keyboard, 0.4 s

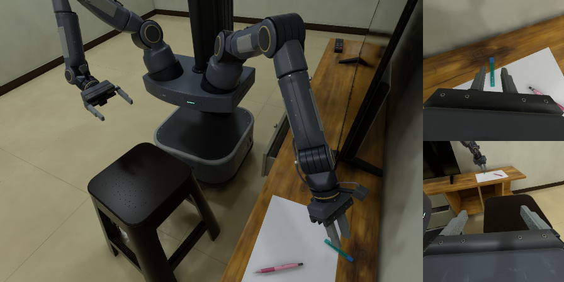R -378 503 727, 73 31 -61, -64 -1 -77, 110. L 288 643 294, 31 81 -50, -81 -6 -59, 30. Camera 699, -5 69 73, 100 7 0

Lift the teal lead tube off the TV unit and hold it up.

L> d1 f10 s1 i3 q5 l2
